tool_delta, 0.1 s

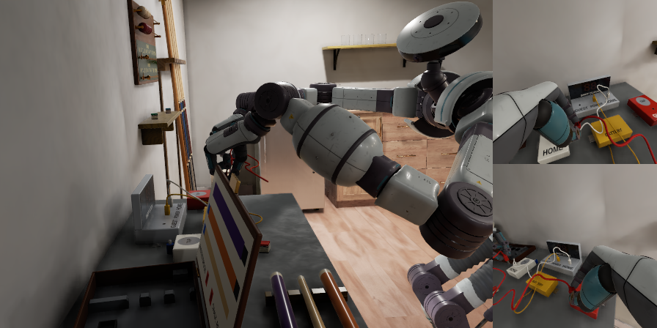R -67 278 1486, 13 78 -61, -97 -3 -25, 0, tips 18 43 153, 24 71 154, 9 56 79. L -63 262 1130, -5 91 42, 100 3 7, 0, tips 20 -44 153, 25 -72 155, 9 -56 79. Base. Camera 441, -1 20 98, 100 4 0

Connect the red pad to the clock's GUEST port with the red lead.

R486538507500519502499t505516495i502486495m500500500 L521453511500518498500t504483495i502517494m500501500 B500500500
